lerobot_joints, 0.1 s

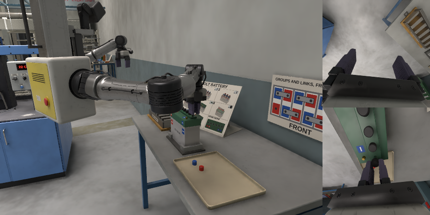R joints 68 92 -62 115 93 -95 -37, 370 -506 201, 0 0 -100, 87 -49 0, 16. L joints 100 39 -71 88 97 -115 52, 548 232 368, 0 0 -100, 0 -100 0, 94. Torso joints 280. Base. Camera -394 -1016 477, 70 66 -27, 68 -74 -3
{"right_j1.pos": 68.0, "right_j2.pos": 91.5, "right_j3.pos": -62.4, "right_j4.pos": 115.5, "right_j5.pos": 92.7, "right_j6.pos": -94.9, "right_j7.pos": -36.6, "right_grip.pos": 17, "left_j1.pos": 99.5, "left_j2.pos": 38.8, "left_j3.pos": -71.1, "left_j4.pos": 88.3, "left_j5.pos": 97.4, "left_j6.pos": -114.9, "left_j7.pos": 52.4, "left_grip.pos": 100, "t1.pos": 280.3, "forward.pos": 0.0, "left.pos": 0.0, "turn_left.pos": 0.0}

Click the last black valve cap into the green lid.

{"right_j1.pos": 67.8, "right_j2.pos": 91.5, "right_j3.pos": -62.6, "right_j4.pos": 115.5, "right_j5.pos": 92.5, "right_j6.pos": -94.6, "right_j7.pos": -36.5, "right_grip.pos": 9, "left_j1.pos": 99.5, "left_j2.pos": 38.8, "left_j3.pos": -71.1, "left_j4.pos": 88.3, "left_j5.pos": 97.4, "left_j6.pos": -114.9, "left_j7.pos": 52.4, "left_grip.pos": 100, "t1.pos": 280.3, "forward.pos": 0.1, "left.pos": 0.1, "turn_left.pos": 0.0}
